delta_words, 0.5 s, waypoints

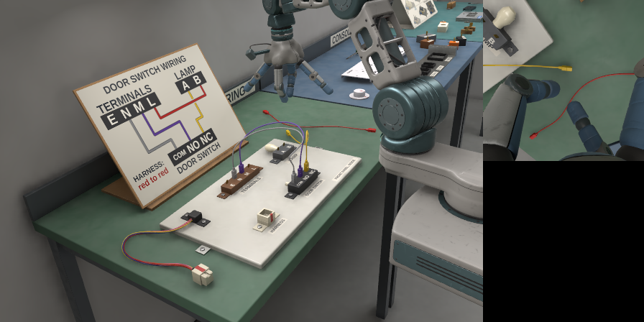R 93 470 1269, 4 100 -3, 42 1 91, 21, tips 0 -20 158, 124 0 138, 0 20 157, -124 0 138. Base. Camera 601, -4 47 88, 100 8 0

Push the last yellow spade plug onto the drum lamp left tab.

R right 1 down 36 cw 48i500500500m500501501r500500500 B500500500
